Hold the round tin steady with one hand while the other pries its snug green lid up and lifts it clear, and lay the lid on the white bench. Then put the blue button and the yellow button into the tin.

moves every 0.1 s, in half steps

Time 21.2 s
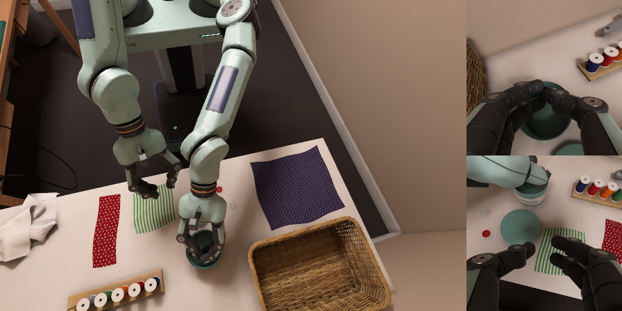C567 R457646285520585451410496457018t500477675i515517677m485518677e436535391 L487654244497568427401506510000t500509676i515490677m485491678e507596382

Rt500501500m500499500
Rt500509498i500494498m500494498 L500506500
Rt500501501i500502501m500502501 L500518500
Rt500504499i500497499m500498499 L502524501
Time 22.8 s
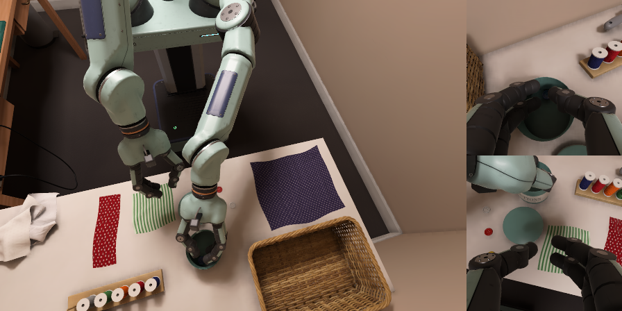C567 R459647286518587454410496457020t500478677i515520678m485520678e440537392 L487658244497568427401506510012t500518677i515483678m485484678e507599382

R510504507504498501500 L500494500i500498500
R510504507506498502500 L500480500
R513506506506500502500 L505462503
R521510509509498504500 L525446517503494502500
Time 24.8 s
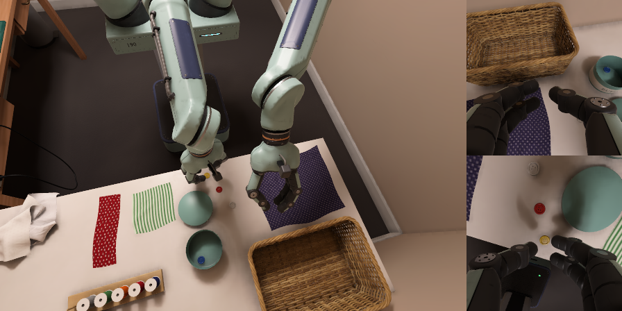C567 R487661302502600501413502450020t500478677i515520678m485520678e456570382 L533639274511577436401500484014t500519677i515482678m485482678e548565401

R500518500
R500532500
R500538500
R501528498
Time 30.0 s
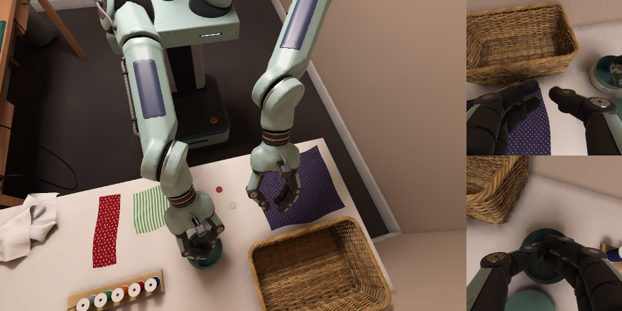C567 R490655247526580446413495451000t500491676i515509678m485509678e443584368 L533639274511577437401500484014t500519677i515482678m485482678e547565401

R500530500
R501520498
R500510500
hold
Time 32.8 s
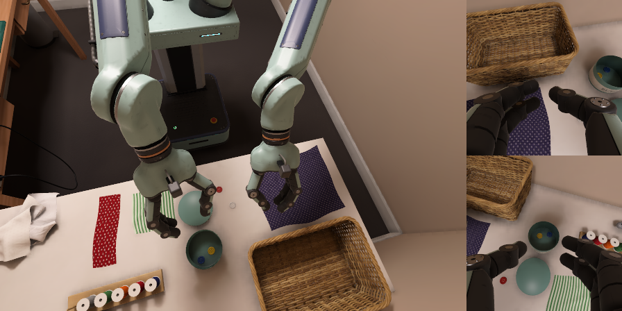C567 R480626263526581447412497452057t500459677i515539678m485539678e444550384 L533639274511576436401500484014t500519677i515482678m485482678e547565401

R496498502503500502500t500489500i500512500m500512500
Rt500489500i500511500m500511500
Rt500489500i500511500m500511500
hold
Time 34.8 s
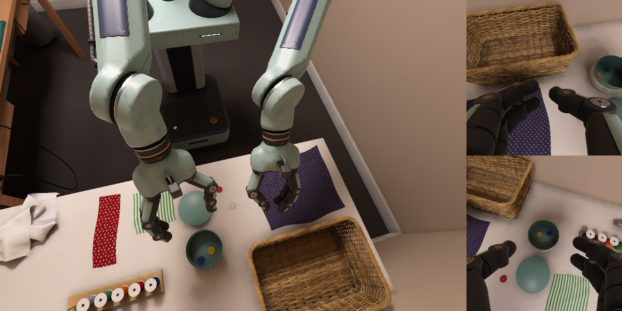C567 R480627263525582449412497452089t500443677i515555678m485555678e444551383 L533639274511577437401500484014t500519677i515482678m485482678e547565401

done
